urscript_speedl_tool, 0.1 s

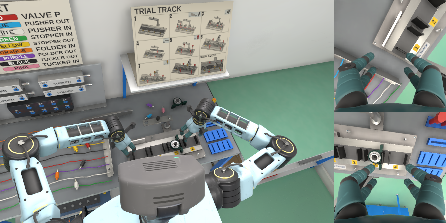R 264 960 485, 0 100 -1, 90 0 43, 63, tips 18 -40 131, 19 40 131, -19 40 131, -19 -40 131. L -41 1018 422, 18 98 6, 74 -10 -67, 66, tips 19 41 131, 19 -41 131, -19 -40 131, -19 40 131. Base. Camera 1107, 13 84 52, 99 -15 0

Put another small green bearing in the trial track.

speedl(in_tool([0.000, 0.000, 0.000, 0.00, 0.00, 0.00]), a=5) # right
rq_move(110) # right
set_thumb([0.000, 0.000, 0.000]) # right
set_index([0.000, 0.000, 0.000]) # right
set_middle([0.000, 0.000, 0.000]) # right
set_ring([0.000, 0.000, 0.000]) # right
speedl(in_tool([-0.119, -0.194, -0.019, 0.09, -0.07, -1.21]), a=5) # left
rq_move(133) # left
set_thumb([0.000, 0.063, 0.010]) # left
set_index([0.000, -0.107, 0.020]) # left
set_middle([0.000, -0.107, 0.020]) # left
set_ring([0.000, 0.108, 0.020]) # left
set_base([0.000, 0.000, 0.00])
